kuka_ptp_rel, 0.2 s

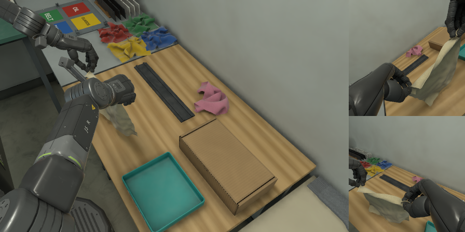R joints 151 46 -128 122 100 -32 72, 436 -69 277, -2 50 -87, 98 20 9, 0, tips 13 46 122, 21 57 126, 4 56 125, -13 51 122, -28 53 110. L joints 136 54 -107 128 83 -63 72, 424 134 242, 7 -16 -98, -98 17 -10, 0, tips 15 -43 123, 20 -56 126, 4 -56 125, -13 -50 122, -27 -52 109. Torso joints 255. Base. Camera 278 -645 841, 35 55 -76, 84 -54 0

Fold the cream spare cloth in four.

R: PTP_REL {A1 -3.08, A2 4.30, A3 3.86, A4 1.39, A5 -1.33, A6 0.36, A7 3.30}
L: PTP_REL {A1 1.05, A2 0.62, A3 0.80, A4 -0.78, A5 2.31, A6 -0.62, A7 -2.06}
